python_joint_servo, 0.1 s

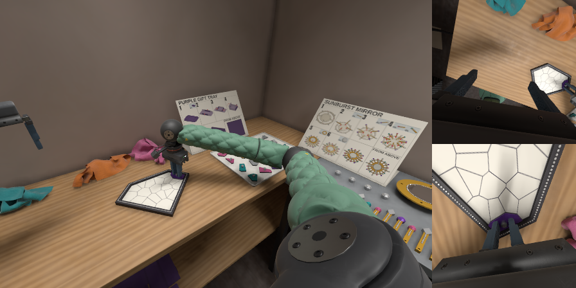R joints 45 63 -42 111 -105 102 -61, 695 -442 31, 0 0 -100, 99 16 0, 20. L joints 105 25 -89 92 -77 96 -112, 788 -10 294, 0 0 -100, 0 -100 0, 110. Torso joints 546. Base. Camera 124 -71 551, 59 -64 -49, -74 -68 1
right.servo_j([0.794, 1.103, -0.736, 1.940, -1.839, 1.782, -1.063])
right.gripper.move(0.020)
left.servo_j([1.829, 0.440, -1.556, 1.613, -1.338, 1.681, -1.954])
left.gripper.move(0.110)
torso.move(0.546)
base.move(0.000, 0.000, 0.000)

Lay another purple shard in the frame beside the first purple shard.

right.servo_j([0.806, 1.111, -0.725, 1.943, -1.822, 1.799, -1.048])
